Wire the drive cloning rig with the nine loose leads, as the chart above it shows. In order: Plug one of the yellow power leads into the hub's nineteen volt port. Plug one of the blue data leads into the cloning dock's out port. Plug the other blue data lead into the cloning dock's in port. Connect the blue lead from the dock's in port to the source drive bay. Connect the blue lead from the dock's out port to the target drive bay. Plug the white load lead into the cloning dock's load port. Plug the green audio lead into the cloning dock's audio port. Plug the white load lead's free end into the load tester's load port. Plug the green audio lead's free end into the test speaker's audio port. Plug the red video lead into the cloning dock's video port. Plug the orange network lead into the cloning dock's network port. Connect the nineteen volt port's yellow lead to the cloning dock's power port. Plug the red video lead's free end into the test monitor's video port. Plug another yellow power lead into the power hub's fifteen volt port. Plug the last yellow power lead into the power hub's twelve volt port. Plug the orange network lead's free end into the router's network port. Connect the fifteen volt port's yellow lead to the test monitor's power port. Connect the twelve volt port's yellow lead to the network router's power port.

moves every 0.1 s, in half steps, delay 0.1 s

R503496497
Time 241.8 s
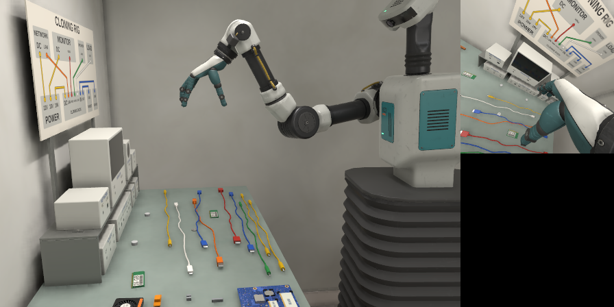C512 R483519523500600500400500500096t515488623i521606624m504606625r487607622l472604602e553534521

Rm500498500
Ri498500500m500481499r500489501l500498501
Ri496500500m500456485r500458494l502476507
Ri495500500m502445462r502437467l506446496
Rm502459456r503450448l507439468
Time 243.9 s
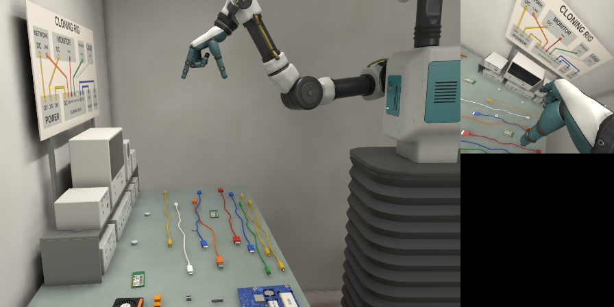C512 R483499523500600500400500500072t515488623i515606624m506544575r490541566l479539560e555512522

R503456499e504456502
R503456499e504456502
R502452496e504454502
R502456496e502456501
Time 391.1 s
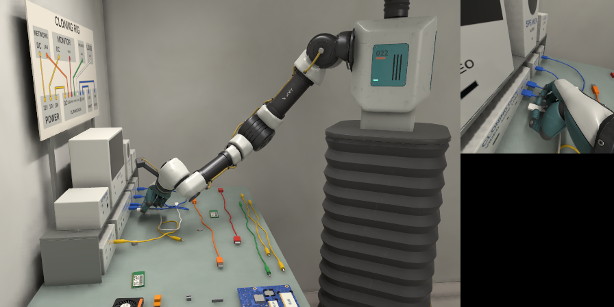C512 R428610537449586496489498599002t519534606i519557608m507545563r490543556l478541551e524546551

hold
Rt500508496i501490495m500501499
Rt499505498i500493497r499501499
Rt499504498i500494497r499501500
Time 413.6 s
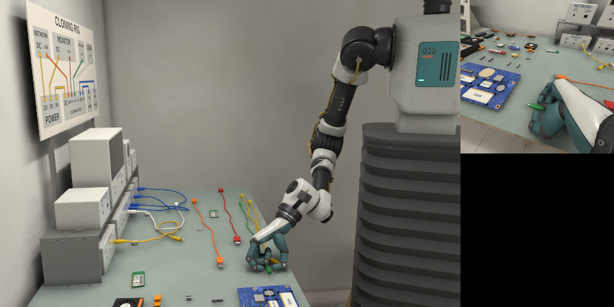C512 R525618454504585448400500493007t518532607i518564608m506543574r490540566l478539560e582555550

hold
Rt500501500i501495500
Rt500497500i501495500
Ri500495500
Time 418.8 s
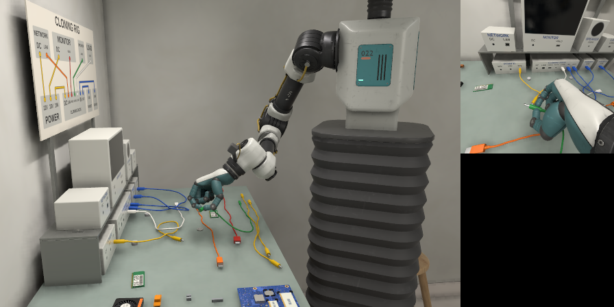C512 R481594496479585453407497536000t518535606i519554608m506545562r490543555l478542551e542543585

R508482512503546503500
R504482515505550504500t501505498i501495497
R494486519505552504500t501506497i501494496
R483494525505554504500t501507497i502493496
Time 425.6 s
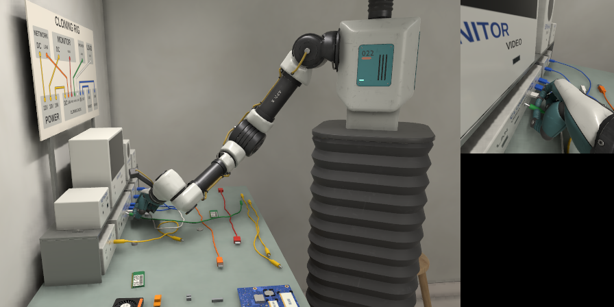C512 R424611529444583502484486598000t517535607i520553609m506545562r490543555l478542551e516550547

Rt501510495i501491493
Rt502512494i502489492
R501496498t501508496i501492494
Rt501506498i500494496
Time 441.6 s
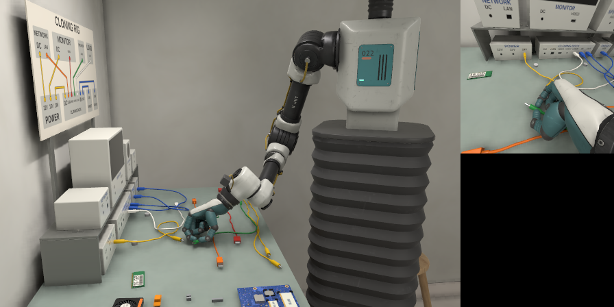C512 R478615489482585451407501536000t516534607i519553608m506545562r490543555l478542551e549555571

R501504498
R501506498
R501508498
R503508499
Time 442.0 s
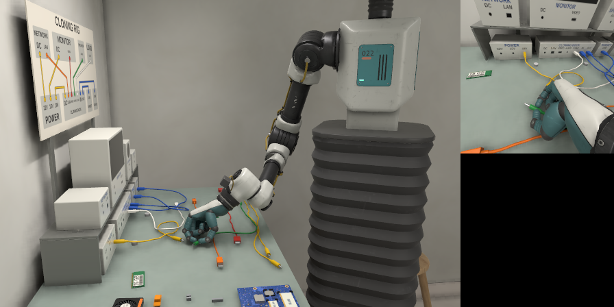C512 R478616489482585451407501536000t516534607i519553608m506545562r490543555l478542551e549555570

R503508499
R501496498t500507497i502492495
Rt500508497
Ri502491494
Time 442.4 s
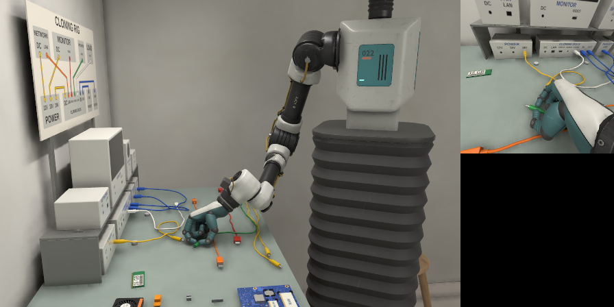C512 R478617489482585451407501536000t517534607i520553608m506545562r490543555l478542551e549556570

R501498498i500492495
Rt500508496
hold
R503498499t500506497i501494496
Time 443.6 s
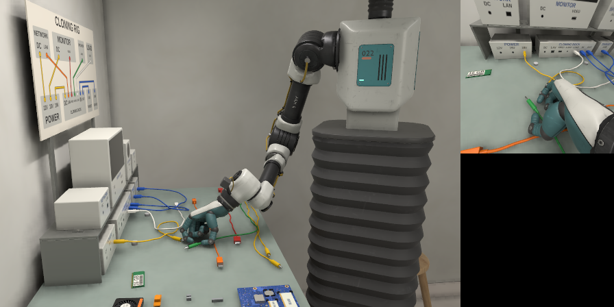C512 R478617489482585451407501536013t517526607i518565608m506543568r490542559l478541554e549555570

Rm500500505r500500502l500500503
Rt500501500r500500502l500500502
hold
hold
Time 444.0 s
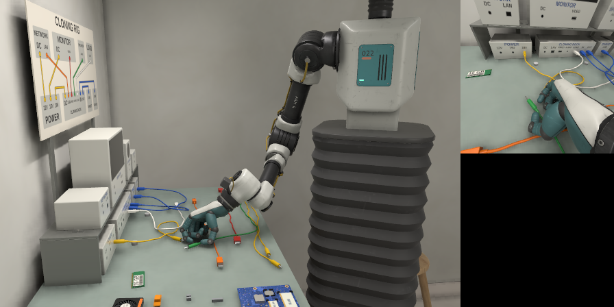C512 R478617489482585451407501536012t517528607i517566608m506543574r490541563l478540558e549555570

Rr500500502l501500501
hold
hold
R502498496502514501500r500499501l500499501
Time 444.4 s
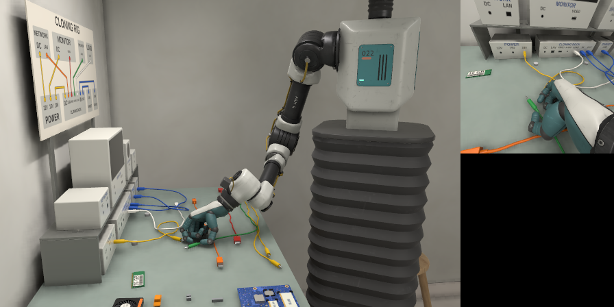C512 R478617489482585451407501536011t517528607i517566608m506543574r490541565l479540559e549555570

R501498494502526501500
R502498490502534501500
R500498489502534501500
R499498491500536500500
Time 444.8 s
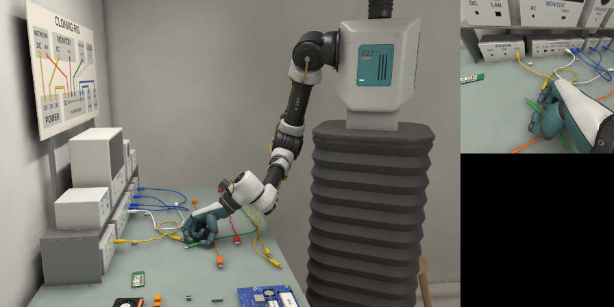C512 R478617488474586456414500550011t517529607i517566608m506543574r490540566l479539560e552558565

R499498491500536500500
R501498494502536501500
R501498492502534501500
R501502494502528501500
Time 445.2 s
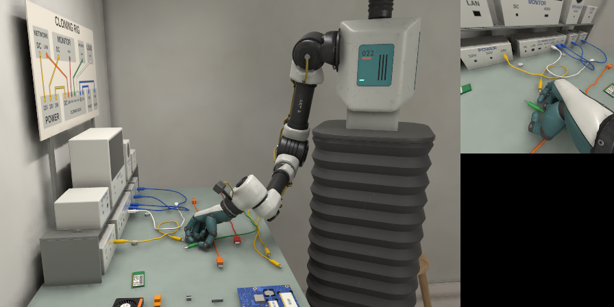C512 R477617487464586463428500570011t517529607i517566608m506543574r490540566l479539560e555562555

R501506494500520500500
hold
hold
R501500498
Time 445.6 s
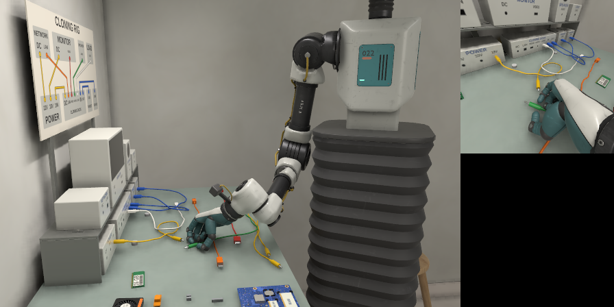C512 R477618487460586468437500578011t517529606i517566608m506543574r490540566l479539560e555564548

Rt501505500i501495500
hold
Rt500504500i501495500
Ri500495500
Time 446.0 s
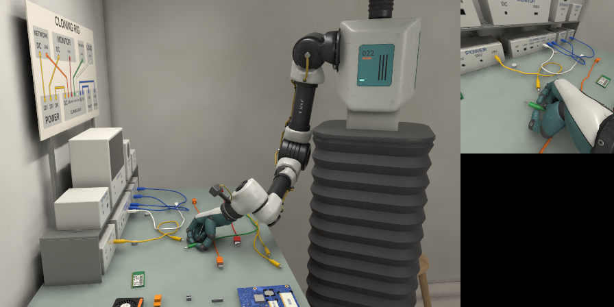C512 R477618487460586468437500578005t518532606i518562608m506543574r490540566l479539560e555564548

Rt499501500i500495500
Rt499498500i500495500
Rt500497500i501495500
Ri501495500
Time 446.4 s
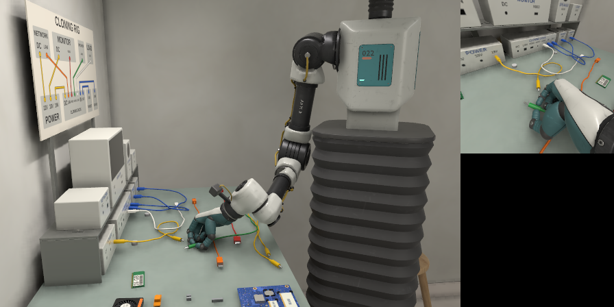C512 R477618487460586468437500578002t517533606i518557608m506543574r490540566l479539560e555564548

Ri501495499
Ri500497499
Rt500503499i500497498l500500499
Rt500507497i501495496m500500497r500500497l501500497
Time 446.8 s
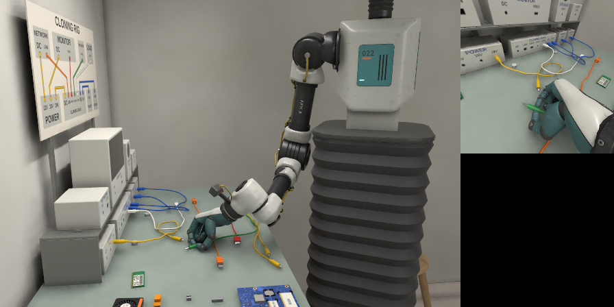C512 R477618487460586468437500578002t518531606i519553608m506543574r490540566l479539560e555564548

Rt501510496i502492495
Rt500505498i501495497m500500497r500500497l501501497
Rt500502499m500500497r500500497l501501497
Rt500501499i498495497m500500497r500500497
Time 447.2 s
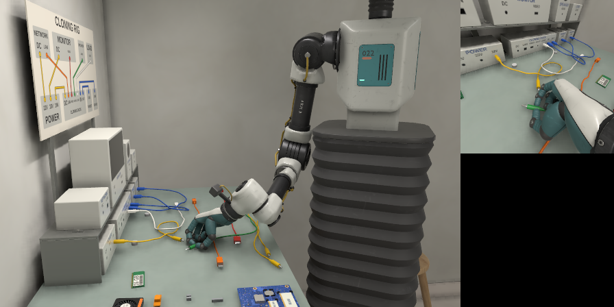C512 R477618487460586468437500577000t518534606i521554608m506543571r490540563l479539556e555564548

Ri500496497m500500497r500500497l500500498
Ri501495497m500500497r500500497l500500498
Rt500503498i501494496m500500497l500500498
Rt500501499i501496498m500500497r500501498l500501498
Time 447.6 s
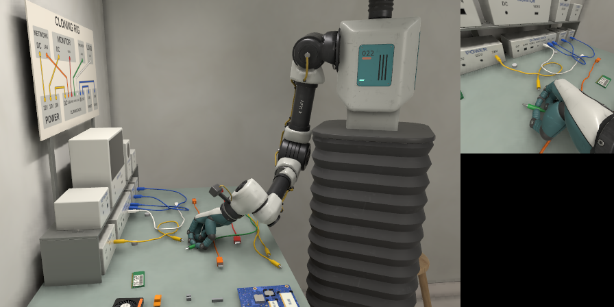C512 R477618487460586468437500577000t518534606i519553608m506543567r491540559l479540553e555564548

R503488499
R499476502t500503498i501494497m500501498r499501499l500501499
R492468508502504501500t500502499i500495497r499501499l500501499
R486464518502508501500m500501499
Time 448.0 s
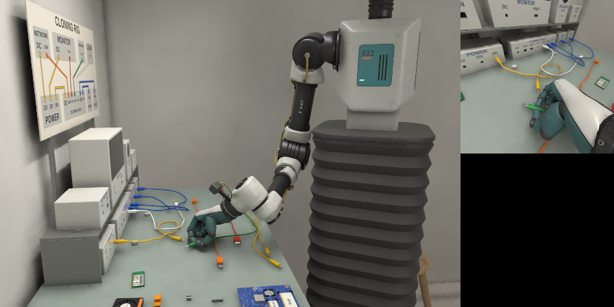C512 R477616487460586468437500578000t518534606i519554608m506544564r490541557l479541552e555564549

R472458534503514503500i501495497m500501499r500501499l500501499
R460452552505520504500r500502499
R447452569507528505500
R439460581507532503500
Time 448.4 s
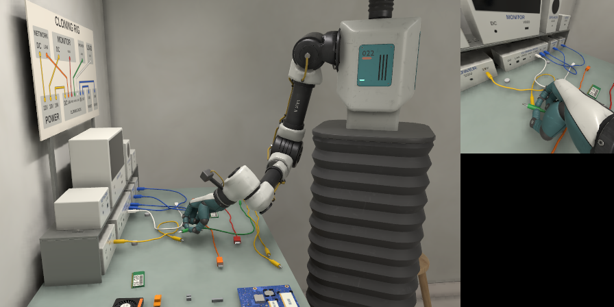C512 R470608495455586474445497584000t518534606i519554608m506545563r490542556l478542551e549562553

R432474588507534503500
R431488590509534504500t500502497i501494496
R433496591509536504500t500504497i501493495
R432500588510536502500i502492495
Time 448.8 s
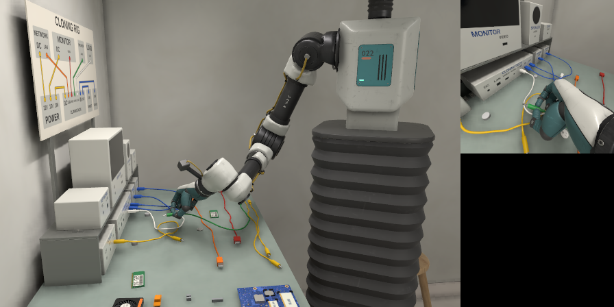C512 R457604513449585489466491594000t518534606i519554608m506545563r490543556l478542551e535556560

R433504576508532501500t501506497i502491495
R435508561506526501500t501507496i502490494
R440512538505518498500i501490493
R446514520503510497500t501510494i501487492
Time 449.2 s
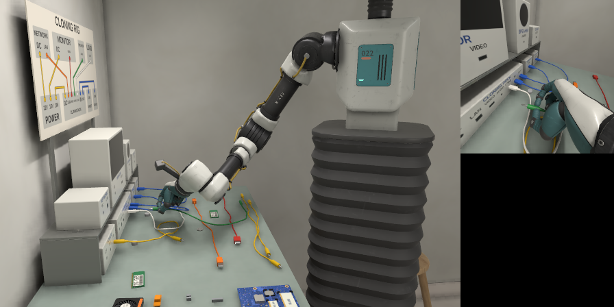C512 R443606528448585503485487598000t518534606i520554608m506545563r490543556l478542551e523550561

R447516506502506494500t501510495
R451518498
R455518494502502496500
R464516493502500496500
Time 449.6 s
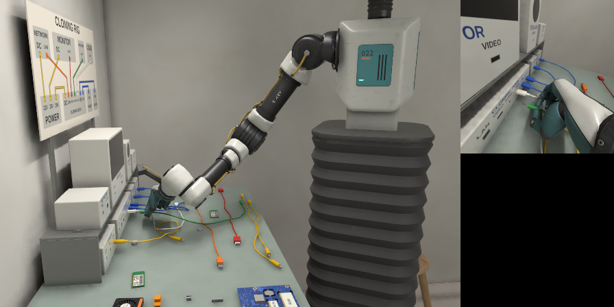C512 R433610529451587507489486598000t518534606i519553609m506545562r490543556l478542551e518549553

R478508495
hold
Rt500507496i502490494
Rt500504498i502493496
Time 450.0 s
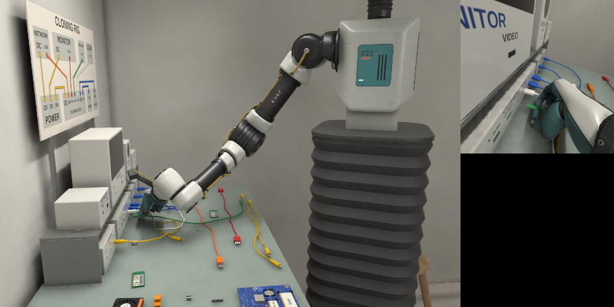C512 R429612529452587507488486598000t518534606i519553609m506545562r490543556l478542551e517550546

hold
hold
hold
hold
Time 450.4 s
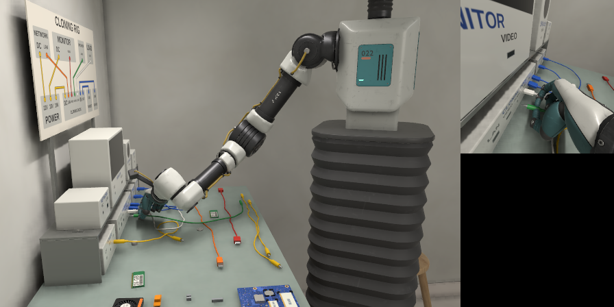C512 R429612529452587507488486598000t518534607i521553609m506545562r490543556l478542551e517550546

hold
hold
R498496499500502500500
R494494499499504497500
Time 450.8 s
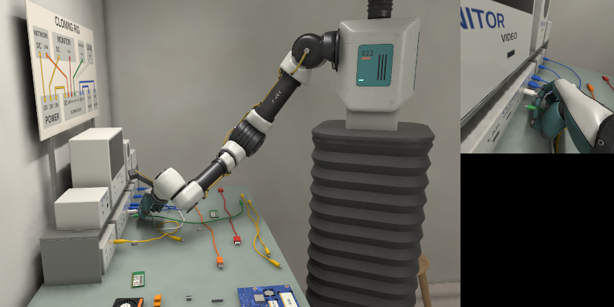C512 R429612529452587507488486598000t517534607i521553609m506545562r490543556l478542551e517550546

R492494499499506497500
R491494501
R492496499501504498500
R492496499
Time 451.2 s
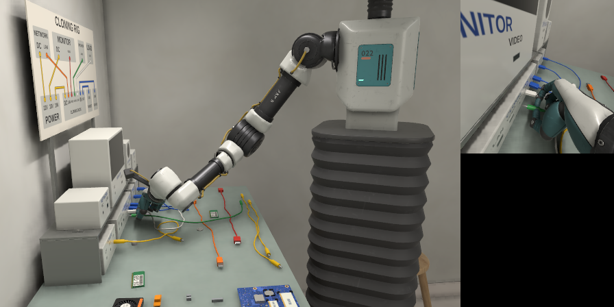C512 R427612529453588508491486599000t517534607i521553609m506545562r490543556l478542551e515549544

R493494497
R494496499
R494496499
Rt502505497i499492495
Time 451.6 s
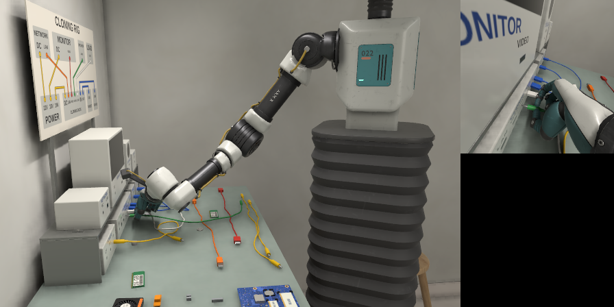C512 R426612529454588509492486599000t517534607i521553609m506545562r490543556l478542551e514549542

Rt503507496i500491494
Rt504508496
R501496498t502506497i501493496
R501494498499500502500
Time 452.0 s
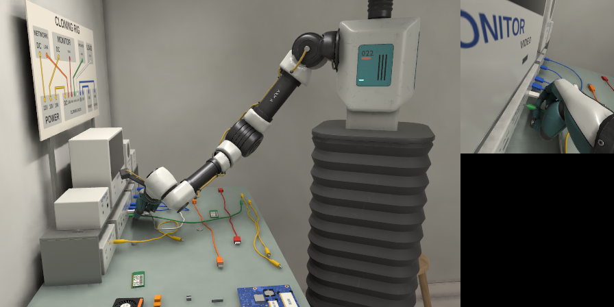C512 R425612529454588509492486599000t518534607i519553609m506545562r490543556l478542551e514549541

R501494498499500506500t502507496i502491495
R501494498500500511500t502508496i502490494
R499496497499500513500t502510495i502489493
R499496497499498513500t502511494i502488492
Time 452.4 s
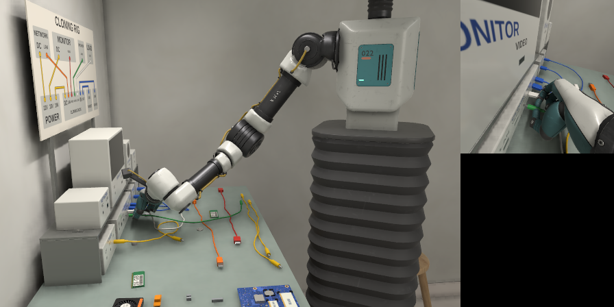C512 R425611529450586509493486599000t518534607i520553609m506545562r490543556l478542551e515549541

R497496497499498513500i501488491
R497494497499498513500
Ri503488492
R499494497
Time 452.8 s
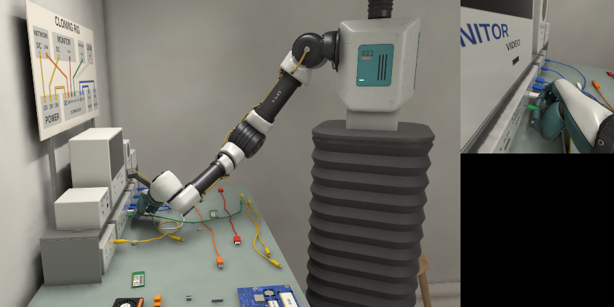C512 R424611529443582507493486599000t518534607i520553609m506545562r490543556l478542551e516550542

hold
hold
hold
hold
R498496499500502500500t503516490i504483487m500500501l500500501
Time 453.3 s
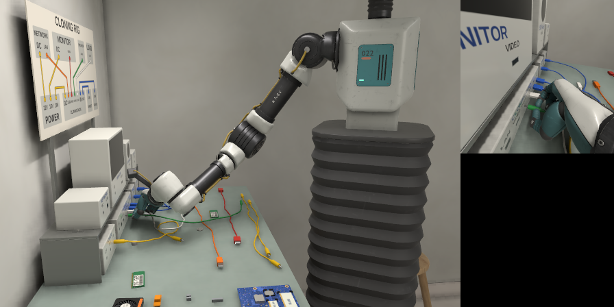C512 R424611528443582507493486599000t518534607i519553609m506545562r490543556l478542551e516550543

R494496498500508500500t504524484i506477480
R493496495500510500500t504524483i506477479
R492494494500508500500t504525483i506476479
R493494497l501500499
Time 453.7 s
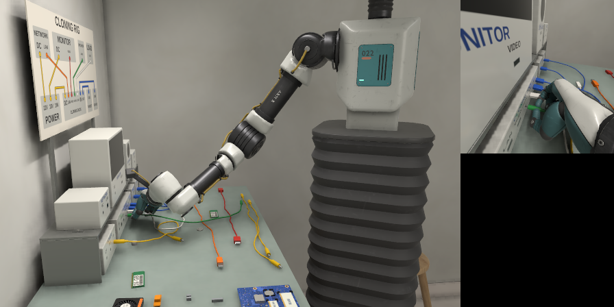C512 R424611528443582509496486599000t518535606i519553609m506545563r490543556l478542551e515550540

R490494498500502500500m500500499
R488494497
R488494497
R486494496
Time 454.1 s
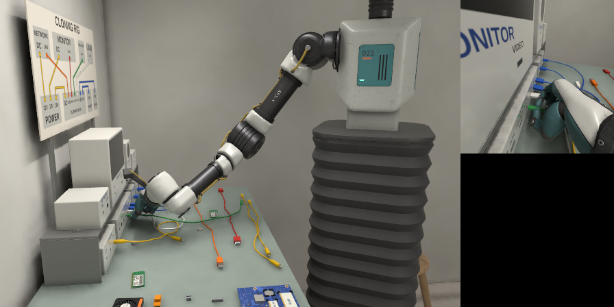C512 R423611528444582510498486599000t517535607i519553609m506545563r490543556l478542551e515550537

R485494496i507475477
R485494496
hold
hold
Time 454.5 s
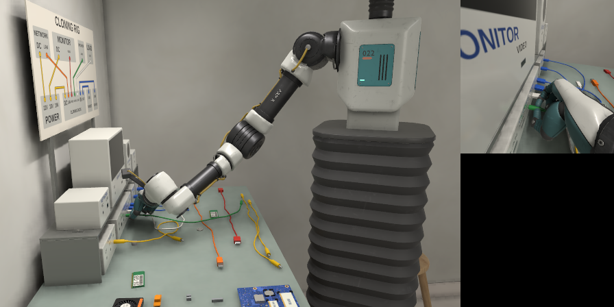C512 R422611528444582510498486599000t516535606i519554610m506545562r490543556l478542551e514549536

hold
R497492497
R501492498t504519488i505480484
R503492499t502507497i502492496
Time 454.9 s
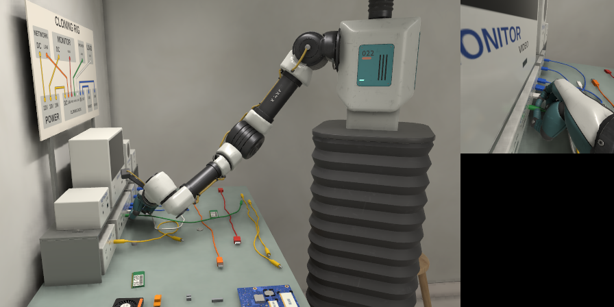C512 R422611528444582510498486599000t516535606i519554610m506545562r490543556l478542551e514549536

Rt500499500i500501500
Rt500497500i499503500
Rt500495501i499506500
Rt500493501i498511498m500499505r500498503l500498504
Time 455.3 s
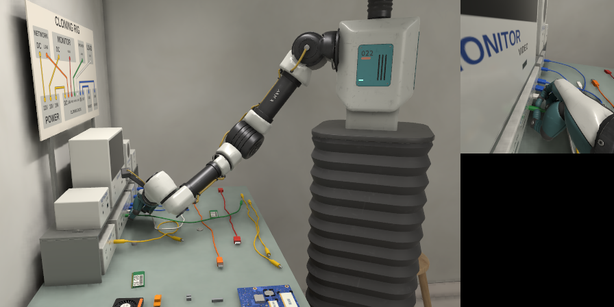C512 R421610528443582510498486599002t517533606i518556610m506545562r490543556l478542551e514549537

Rt501498499i499508498m500498507r500498506l500499503
R503496499t501501499i500503499m500499508r500499504l501498506
Rm500500506r500500502l500499503
Ri500499500m500500505r500500502l500500503
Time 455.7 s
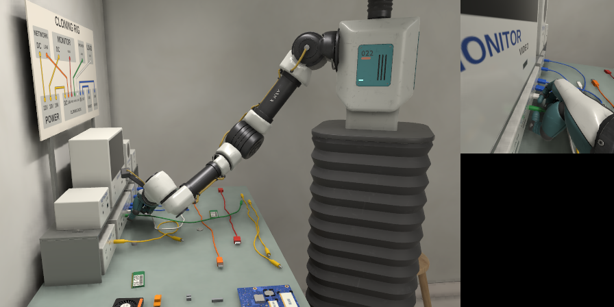C512 R421610528444582510498486599008t517530606i518564608m506543570r490541561l479540556e514549537

Rl500500502
Rr500500502
Rr500500502
Rr500500502l500500501
Rr500500502
hold
R504496502r500499501l501499501
Rr500499501
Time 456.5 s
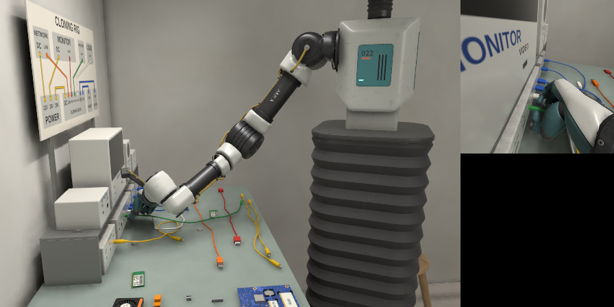C512 R422610528444582510498486599007t517531606i518563608m506543574r490541565l478540559e514549537

hold
R503494499
hold
hold
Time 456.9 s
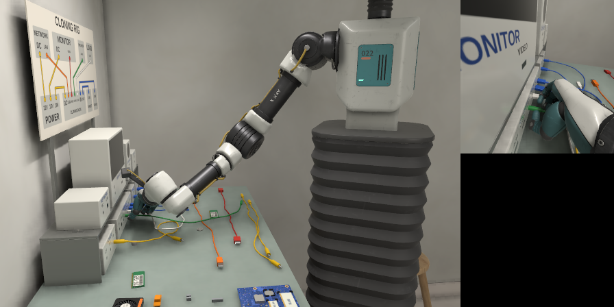C512 R422610528444582510498486599007t517531606i518563608m506543574r490540566l479539560e514549537

R511488500
R521478502
R531472504499500497500
R539472506
